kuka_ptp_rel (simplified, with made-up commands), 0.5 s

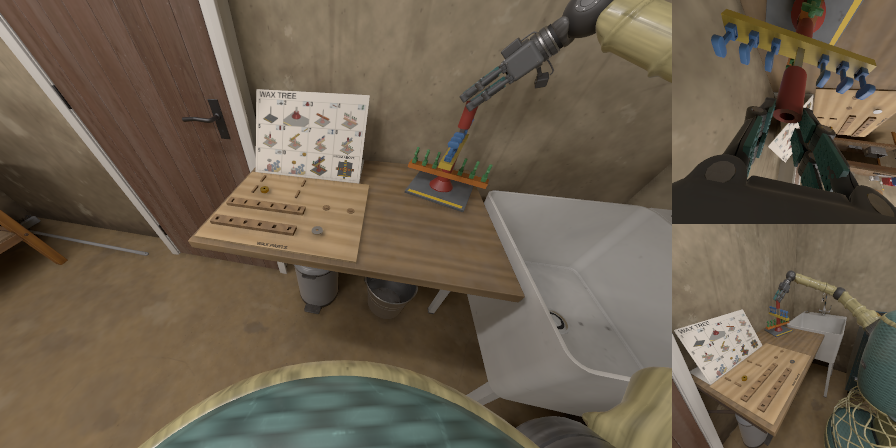R joints 132 64 67 86 -52 -72 -32, 802 -422 302, 39 52 -76, -80 60 0, 32. Torso joints 464. Base. Camera 133 -5 477, 72 -4 -69, -6 -100 0

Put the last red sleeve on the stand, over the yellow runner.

PTP_REL {A1 -1.82, A2 2.13, A3 -2.30, A4 3.72, A5 -1.18, A6 4.43, A7 -0.79}
GRIP(0.0)
